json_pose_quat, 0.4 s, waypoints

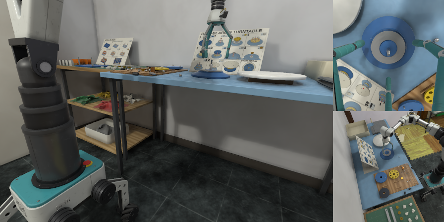R 612 -433 885, 0 0 -100, -21 98 0, 128, tips 0 -70 199, 61 35 200, -61 35 200. Base. Camera -245 -678 879, 81 49 -33, 52 -85 2
{"arm": {"position": [0.612, -0.433, 0.885], "rotation": [0.000, -0.105, 0.995, 0.001], "gripper": 0.128, "thumb": [0.000, -0.070, 0.199], "index": [0.061, 0.035, 0.200], "middle": [-0.061, 0.035, 0.200]}, "base": [0.000, 0.000, 0.000]}

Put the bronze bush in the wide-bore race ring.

{"arm": {"position": [0.577, -0.333, 0.884], "rotation": [-0.004, -0.104, 0.995, 0.002], "gripper": 0.093, "thumb": [0.000, -0.050, 0.199], "index": [0.045, 0.026, 0.200], "middle": [-0.045, 0.026, 0.200]}}
